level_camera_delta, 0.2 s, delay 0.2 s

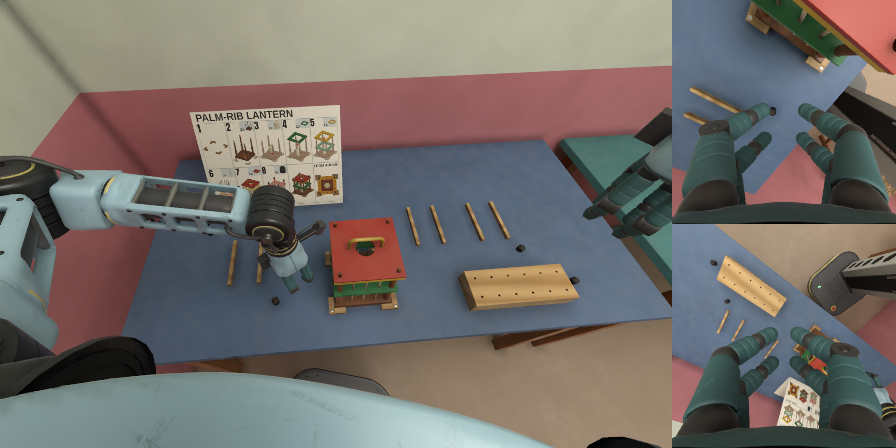R 360 283 201, 0 100 0, -77 0 -64, 12, tips 19 -14 131, 19 14 132, -19 14 131, -19 -14 131. L -96 547 231, 0 100 1, 58 0 -81, 28, tips 19 22 131, 19 -22 131, -19 -22 131, -19 22 131. Base. Camera 720, 0 84 55, 100 0 0

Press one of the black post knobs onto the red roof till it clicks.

R500500500500500500501t500500500i500500500m500500500r500500500 L435589478499476500501i500500500m500500500r500500500 B500500500
